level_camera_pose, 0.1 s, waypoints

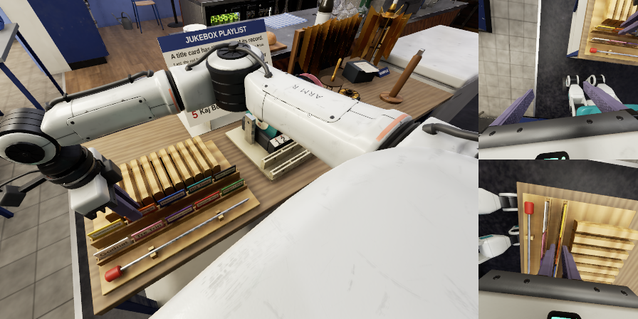R -255 436 218, 12 99 7, -52 0 85, 18. L -343 240 -109, 0 100 0, 68 0 74, 128. Base. Head -41 49. Camera 1302, 0 75 66, 100 0 0
R436609304512599507448500585018 L414560223500600500568500574128 B500500500 E500500

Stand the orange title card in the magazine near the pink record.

R436612304512599508448500585018 E500499
